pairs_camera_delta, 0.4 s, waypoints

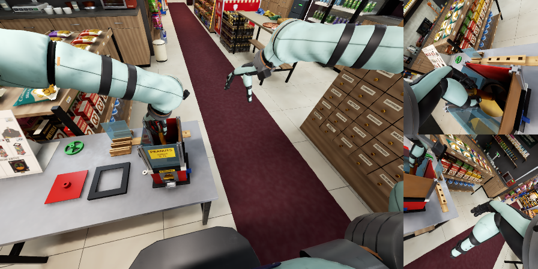R 123 -141 504, -1 66 75, -66 -57 48, 81, tips 13 -10 103, 18 89 104, 3 90 105. L -147 -9 523, 12 69 71, 92 20 -35, 13, tips 13 -23 104, 19 -50 106, 4 -49 105. Base. Head -12 45. Camera 668, 1 -66 -76

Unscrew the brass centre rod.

R: position x=+0 y=+0 z=+0 thumb thumb_x=+0 thumb_y=+0 thumb_z=+0 | L: position x=+1 y=+0 z=-1 rotation rx=-0.1 ry=+1.8 rz=+2.3 grip=+2 thumb thumb_x=+0 thumb_y=+1 thumb_z=+0 index index_x=+1 index_y=-1 index_z=+0 middle middle_x=+0 middle_y=-2 middle_z=+0 | base forward=+0 left=+0 turn_left=+0.0 | head pan=+0.1 tilt=+0.0
